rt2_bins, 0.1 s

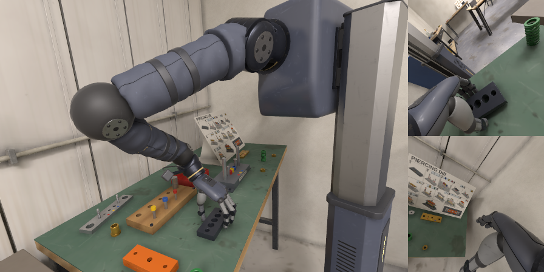R 378 -448 1212, 0 0 -100, 100 0 0, 96, tips 15 -12 123, 21 106 124, 4 106 125, -13 107 122, -28 104 102. L 162 280 836, 0 0 -100, 92 40 0, 60, tips 15 -9 124, 21 -84 125, 4 -84 125, -12 -86 122, -26 -82 111. Base. Camera -240 598 1206, 78 -59 -21, -62 -78 -8

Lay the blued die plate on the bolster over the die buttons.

0 128 128 128 128 128 128 0 128 128 128 128 128 128 128 128 128 128 128 128 128 128 128 128 128 128 128 128 128 118 128 128 128 128 129 128 128 129 128 128 130 128 128 128 128 128 128 128
